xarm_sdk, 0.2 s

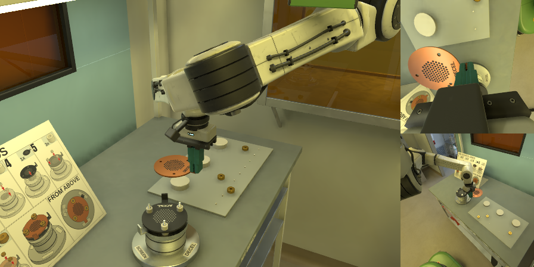R 682 24 156, -1 -1 -100, -99 14 0, 4. Base. Camera 397 835 688, 29 -85 -45, -95 -32 0
arm.set_servo_cartesian([681.8, 23.9, 155.5, 179.8, -0.7, -98.2])
arm.set_gripper_position(32)
base.move(0.0, 0.0, 0.0)

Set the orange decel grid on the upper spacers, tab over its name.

arm.set_servo_cartesian([669.4, 76.9, 157.4, 180.2, -0.6, -97.7])
arm.set_gripper_position(1)
base.move(0.0, -0.1, 0.0)
